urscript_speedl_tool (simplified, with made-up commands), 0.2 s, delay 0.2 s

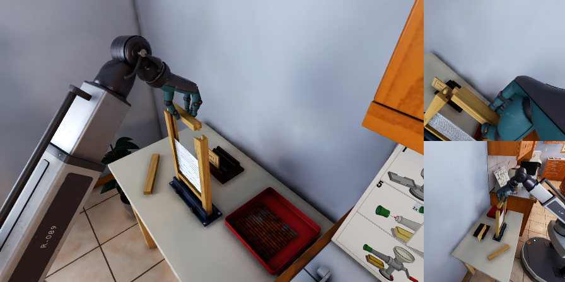R -94 403 608, 3 100 -6, 80 1 60, 20, tips 16 26 122, 21 61 122, 3 61 123, -12 62 119, -27 58 108. Base. Camera 798, -2 64 76, 100 4 0

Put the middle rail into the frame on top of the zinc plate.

speedl(in_tool([0.000, -0.005, 0.022, 0.00, 0.00, 0.00]), a=5)
rq_move(240)
set_thumb([0.000, 0.000, 0.000])
set_index([0.000, 0.000, 0.000])
set_middle([0.000, 0.000, 0.000])
set_ring([0.000, 0.000, 0.000])
set_little([0.000, 0.000, 0.000])
set_base([0.000, 0.000, 0.00])
